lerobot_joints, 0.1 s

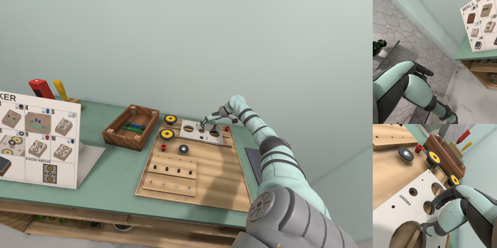R joints 23 74 7 58 132 -97 -40, 473 -596 63, 0 0 -100, 74 68 0, 42, tips 13 12 104, 18 66 105, 3 67 105. L joints 57 127 -36 114 113 -59 53, 480 451 318, 13 3 -99, -97 -20 -14, 61, tips 13 11 103, 13 -89 104, 5 -37 63. Torso joints 162. Base. Head -43 29. Camera 182 -63 527, 51 -60 -62, -66 -73 16
{"right_j1.pos": 23.0, "right_j2.pos": 73.7, "right_j3.pos": 7.2, "right_j4.pos": 58.3, "right_j5.pos": 131.5, "right_j6.pos": -96.7, "right_j7.pos": -40.4, "right_grip.pos": 52, "right_thumb_x.pos": 12.8, "right_thumb_y.pos": 12.1, "right_thumb_z.pos": 104.3, "right_index_x.pos": 17.6, "right_index_y.pos": 66.3, "right_index_z.pos": 105.2, "right_middle_x.pos": 3.5, "right_middle_y.pos": 66.9, "right_middle_z.pos": 105.0, "left_j1.pos": 56.9, "left_j2.pos": 126.7, "left_j3.pos": -35.7, "left_j4.pos": 113.7, "left_j5.pos": 113.3, "left_j6.pos": -58.6, "left_j7.pos": 52.9, "left_grip.pos": 76, "left_thumb_x.pos": 12.9, "left_thumb_y.pos": 10.7, "left_thumb_z.pos": 103.2, "left_index_x.pos": 13.0, "left_index_y.pos": -88.9, "left_index_z.pos": 103.9, "left_middle_x.pos": 5.0, "left_middle_y.pos": -36.8, "left_middle_z.pos": 62.8, "t1.pos": 162.4, "forward.pos": 0.0, "left.pos": 0.0, "turn_left.pos": 0.0, "pan.pos": -42.9, "tilt.pos": 28.7}

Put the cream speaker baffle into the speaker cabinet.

{"right_j1.pos": 22.7, "right_j2.pos": 73.4, "right_j3.pos": 7.3, "right_j4.pos": 58.4, "right_j5.pos": 131.3, "right_j6.pos": -96.4, "right_j7.pos": -40.7, "right_grip.pos": 52, "right_thumb_x.pos": 13.0, "right_thumb_y.pos": 11.7, "right_thumb_z.pos": 104.4, "right_index_x.pos": 17.5, "right_index_y.pos": 66.4, "right_index_z.pos": 105.2, "right_middle_x.pos": 3.5, "right_middle_y.pos": 67.1, "right_middle_z.pos": 105.0, "left_j1.pos": 56.9, "left_j2.pos": 126.7, "left_j3.pos": -35.6, "left_j4.pos": 113.7, "left_j5.pos": 113.3, "left_j6.pos": -58.6, "left_j7.pos": 52.9, "left_grip.pos": 76, "left_thumb_x.pos": 12.7, "left_thumb_y.pos": 10.8, "left_thumb_z.pos": 103.4, "left_index_x.pos": 13.7, "left_index_y.pos": -88.7, "left_index_z.pos": 104.1, "left_middle_x.pos": 5.5, "left_middle_y.pos": -36.2, "left_middle_z.pos": 62.9, "t1.pos": 162.4, "forward.pos": -0.1, "left.pos": -0.1, "turn_left.pos": 0.0, "pan.pos": -42.8, "tilt.pos": 28.7}
